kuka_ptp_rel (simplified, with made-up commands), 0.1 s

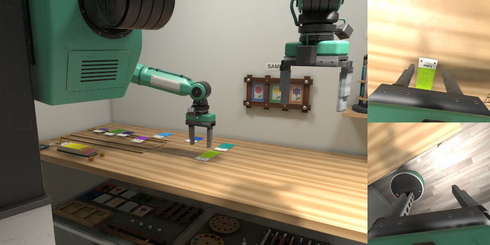R joints 0 125 -21 132 -73 53 -150, 363 -451 320, 0 0 -100, 0 -100 0, 110. L joints 65 27 -90 89 67 -78 78, 580 96 71, 0 0 -100, -24 97 0, 67. Torso joints 822. Base. Camera -258 -757 424, 64 73 -22, 75 -66 -1

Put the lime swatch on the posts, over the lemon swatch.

R: PTP_REL {A1 -0.01, A2 -0.02, A3 0.00, A4 -0.05, A5 0.02, A6 0.02, A7 -0.05}
